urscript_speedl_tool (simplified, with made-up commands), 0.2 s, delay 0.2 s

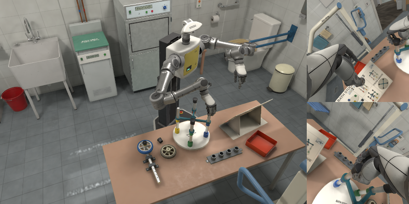R 377 1194 1232, 3 100 -5, 49 -5 -87, 24, tips 15 31 134, 26 69 135, 6 72 135, -11 65 132. L 584 1048 1372, 1 100 -5, -14 5 99, 41, tips 12 -11 134, 16 -90 135, 7 -47 80, -11 -44 71. Base. Camera 2207, -2 66 75, 100 3 0

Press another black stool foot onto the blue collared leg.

right: speedl(in_tool([0.001, -0.001, 0.004, 0.00, 0.00, 0.00]), a=5)
right: rq_move(192)
right: set_thumb([-0.005, -0.056, 0.010])
right: set_index([0.008, 0.037, 0.006])
right: set_middle([0.000, 0.025, 0.005])
right: set_ring([0.000, 0.005, 0.000])
left: speedl(in_tool([0.000, 0.000, 0.000, 0.00, 0.00, 0.00]), a=5)
left: rq_move(155)
left: set_thumb([0.000, 0.000, 0.000])
left: set_index([0.000, 0.000, 0.000])
left: set_middle([0.000, 0.000, 0.000])
left: set_ring([0.000, 0.000, 0.000])
set_base([0.000, 0.000, 0.00])
